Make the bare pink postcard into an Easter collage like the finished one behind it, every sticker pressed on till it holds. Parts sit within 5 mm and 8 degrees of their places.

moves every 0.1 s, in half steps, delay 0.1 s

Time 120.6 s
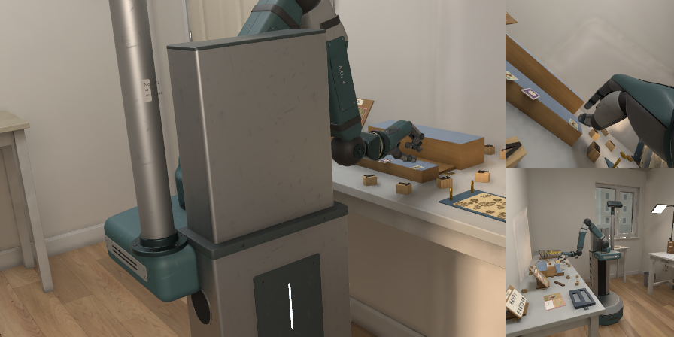C517 R589606607559570541557428540005t515532624i515561625m506544574e520504555

R513486494495502507500t500501500i500499500m500500499
Rt500501500i500499500m500499500
Rt500499500m500500499
Ri500501500m500500501
Rt500501500i500499500m500501500
R498502501500500503500t500497500i500503500
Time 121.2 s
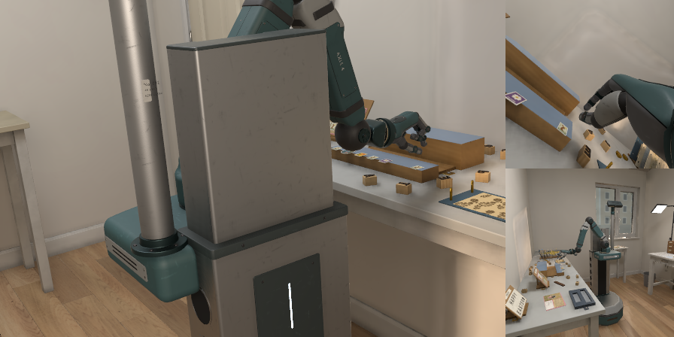C517 R591601606556574537562433541000t515535624i516558625m506544574e516501552

R497504503497500505500t500491500i499509500
R495506504494498508500t500487500i499514500
R494510505493498511500t500489500m500499500
R495510507493498511500
R495510507493498511500
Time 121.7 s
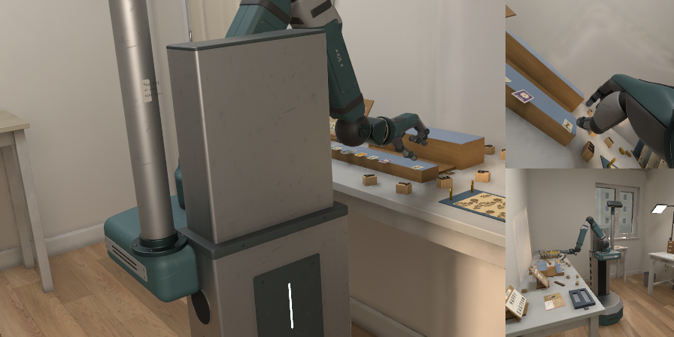C517 R590603607551579535565438544017t515525624i515569625m506544574e515500551

R494510505492498512500
R494510505492498512500
R495508504494498508500
R497508505495498507500
R498514504495500507500
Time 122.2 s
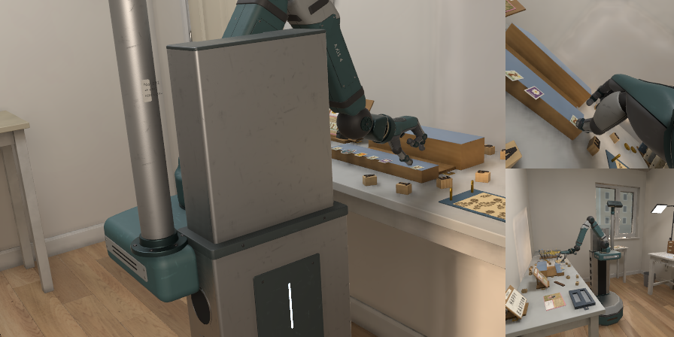C517 R588606608542586529570449549020t515522624i515571625m506543574e513499551

R503522503495500507500
R504528502497500505500
R501528502
R500522500
R500514500
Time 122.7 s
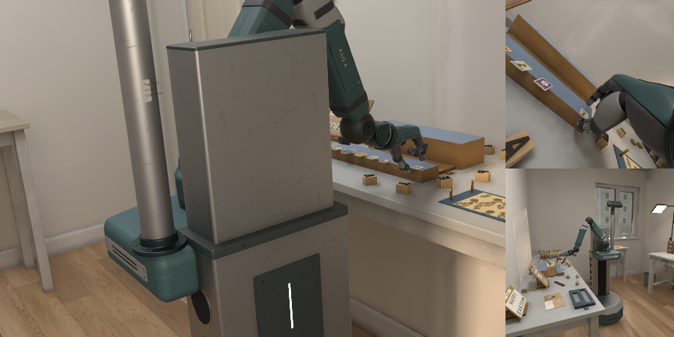C517 R589612608538588527572453551020t515522624i515571625m506543574e516501553

R500508500
R499504498
R495502497
R492500494
R490500495
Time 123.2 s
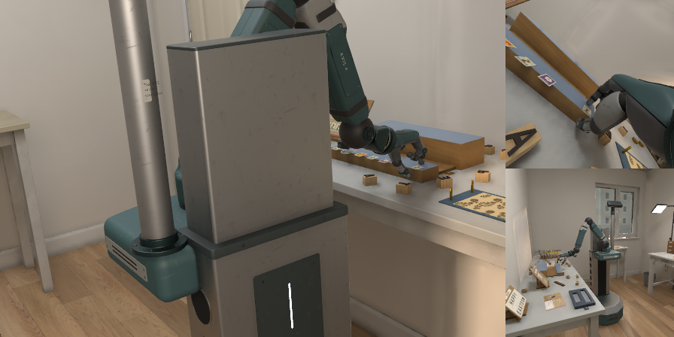C517 R588615608538588527572453550020t515522624i515571625m506543574e517502554

R492500496
R495500497
R497500497
R499500498
R500498500
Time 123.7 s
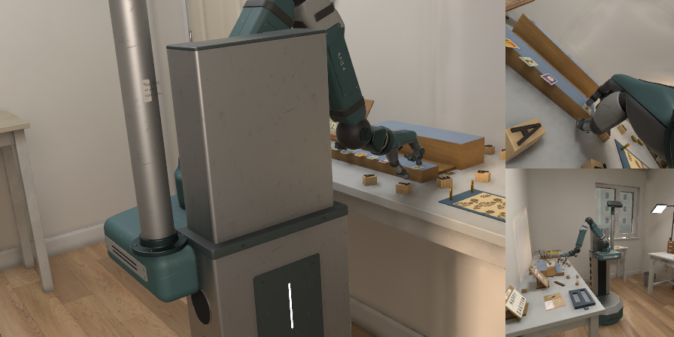C517 R586615607538588527572453551020t515522624i515571625m506543574e517502554

R500496500
R501492502
hold
R501496502
hold
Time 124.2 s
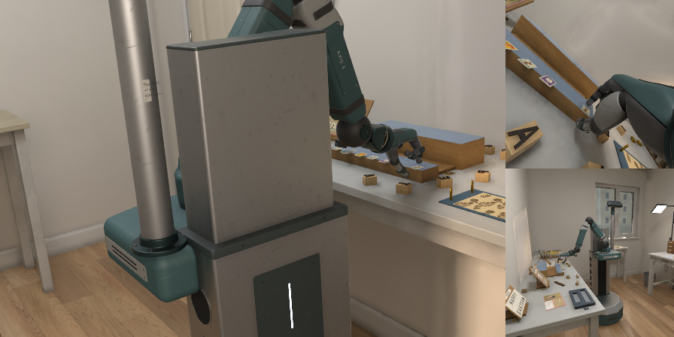C517 R587613607538588527572453551020t515522624i515571625m506543574e516501553

hold
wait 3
R504500502
R510502505
R511504507
R509506508
